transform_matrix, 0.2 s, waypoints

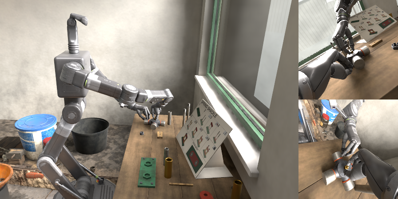R 511 4 61, 0 0 -100, -42 91 0, 4, tips 15 34 124, 15 63 125, 6 44 74, -10 40 66, -21 39 59. L 457 59 24, 43 -36 -83, -80 27 -53, 0, tips 14 -40 123, 23 -49 125, 6 -49 125, -10 -41 60, -21 -40 54. Base. Camera 295 -1534 739, 10 94 -33, 99 -10 3
right matrix: -0.908 -0.418 -0.003 0.511 -0.418 0.908 0.002 0.004 0.002 0.004 -1.000 0.061; gripper: 0.004; thumb: 0.015 0.034 0.124; index: 0.015 0.063 0.125; middle: 0.006 0.044 0.074; ring: -0.010 0.040 0.066; little: -0.021 0.039 0.059
left matrix: -0.416 -0.803 0.426 0.457 -0.892 0.269 -0.364 0.059 0.178 -0.532 -0.828 0.024; gripper: 0.000; thumb: 0.014 -0.040 0.123; index: 0.023 -0.049 0.125; middle: 0.006 -0.049 0.125; ring: -0.010 -0.041 0.060; little: -0.021 -0.040 0.054
base: 0.000 0.000 0.000

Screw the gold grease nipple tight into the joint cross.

right matrix: -0.928 -0.373 0.003 0.511 -0.373 0.928 -0.005 0.003 -0.001 -0.006 -1.000 0.060; gripper: 0.000; thumb: 0.015 0.040 0.123; index: 0.016 0.059 0.124; little: -0.021 0.039 0.060
left matrix: -0.416 -0.809 0.416 0.456 -0.891 0.273 -0.362 0.058 0.180 -0.521 -0.834 0.024; thumb: 0.014 -0.043 0.122; index: 0.024 -0.048 0.124; middle: 0.006 -0.048 0.124; ring: -0.010 -0.040 0.060; little: -0.021 -0.039 0.055
